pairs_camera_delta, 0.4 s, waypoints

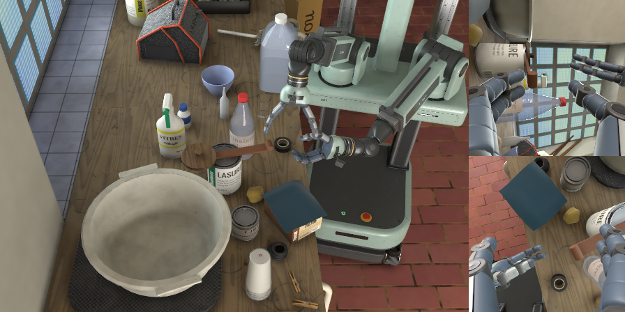R 171 -75 1705, -8 91 40, -98 -15 13, 126, tips 0 -75 145, 12 74 146, -12 74 146. L 212 -30 1806, -95 -1 -31, 23 -70 -68, 55, tips 0 36 145, 12 -36 146, -12 -36 146. Camera 1449, 0 -69 -73

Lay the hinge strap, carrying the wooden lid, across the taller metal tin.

done
